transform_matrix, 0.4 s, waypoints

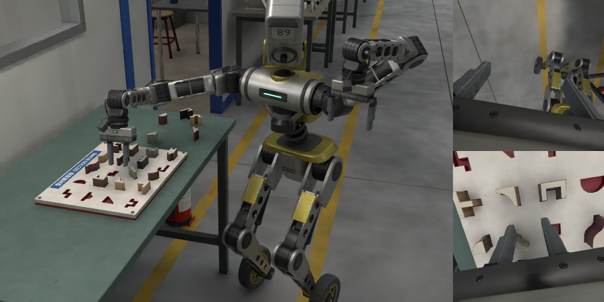R 604 -284 87, 19 8 -98, 43 -90 0, 39. L 302 385 294, 0 0 -100, 0 -100 0, 110. Base. Camera 1714 1011 907, -72 -55 -42, -60 80 -1
right matrix: 0.886 0.426 0.185 0.604 0.418 -0.905 0.083 -0.284 0.203 0.004 -0.979 0.087; gripper: 0.039
left matrix: 1.000 0.001 0.001 0.302 0.001 -1.000 0.000 0.385 0.001 0.000 -1.000 0.294; gripper: 0.110
base: 0.000 0.000 0.000

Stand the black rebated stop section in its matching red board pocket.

right matrix: 0.741 0.666 0.083 0.502 0.662 -0.746 0.070 -0.400 0.109 0.003 -0.994 0.087; gripper: 0.037
